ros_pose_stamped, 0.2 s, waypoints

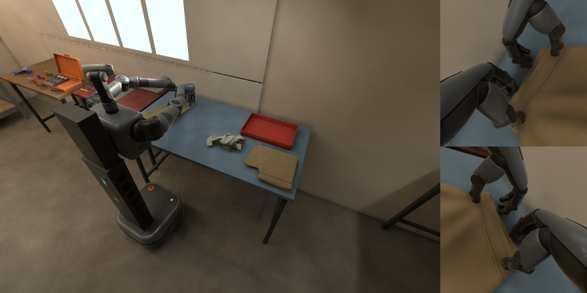R 760 61 20, -2 -1 -100, 82 57 -3, 42, tips 17 18 124, 26 76 125, 6 76 125, -15 77 121. L 761 169 18, -4 3 -100, -87 48 5, 44, tips 17 -16 124, 26 -77 125, 6 -76 125, -15 -77 121. Base. Camera -423 -904 965, 62 35 -70, 50 -87 1
right_pose: {position: {x: 0.7602, y: 0.0611, z: 0.0196}, orientation: {x: -0.465, y: -0.885, z: 0.010, w: 0.008}}
right_gripper: {position: 0.0419}
right_thumb: {thumb_x: 0.0167, thumb_y: 0.0176, thumb_z: 0.1235}
right_index: {index_x: 0.0262, index_y: 0.0763, index_z: 0.1249}
right_middle: {middle_x: 0.0056, middle_y: 0.0758, middle_z: 0.1249}
right_ring: {ring_x: -0.0152, ring_y: 0.0765, ring_z: 0.1207}
left_pose: {position: {x: 0.7609, y: 0.1694, z: 0.0182}, orientation: {x: 0.507, y: -0.861, z: -0.022, w: 0.010}}
left_gripper: {position: 0.0441}
left_thumb: {thumb_x: 0.0165, thumb_y: -0.0156, thumb_z: 0.1236}
left_index: {index_x: 0.0262, index_y: -0.0765, index_z: 0.1252}
left_middle: {middle_x: 0.0056, middle_y: -0.0760, middle_z: 0.1248}
left_ring: {ring_x: -0.0152, ring_y: -0.0766, ring_z: 0.1206}
base: {forward: 0.0000, left: 0.0000, turn_left: 0.000}

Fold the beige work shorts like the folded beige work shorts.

right_pose: {position: {x: 0.7584, y: 0.0587, z: 0.0143}, orientation: {x: -0.465, y: -0.885, z: 0.010, w: 0.009}}
right_gripper: {position: 0.0342}
right_thumb: {thumb_x: 0.0166, thumb_y: 0.0199, thumb_z: 0.1236}
right_index: {index_x: 0.0253, index_y: 0.0713, index_z: 0.1249}
right_middle: {middle_x: 0.0056, middle_y: 0.0698, middle_z: 0.1249}
right_ring: {ring_x: -0.0152, ring_y: 0.0715, ring_z: 0.1208}
left_pose: {position: {x: 0.7599, y: 0.1715, z: 0.0130}, orientation: {x: 0.507, y: -0.862, z: -0.022, w: 0.011}}
left_gripper: {position: 0.0357}
left_thumb: {thumb_x: 0.0165, thumb_y: -0.0196, thumb_z: 0.1236}
left_index: {index_x: 0.0252, index_y: -0.0705, index_z: 0.1252}
left_middle: {middle_x: 0.0056, middle_y: -0.0710, middle_z: 0.1248}
left_ring: {ring_x: -0.0153, ring_y: -0.0727, ring_z: 0.1206}
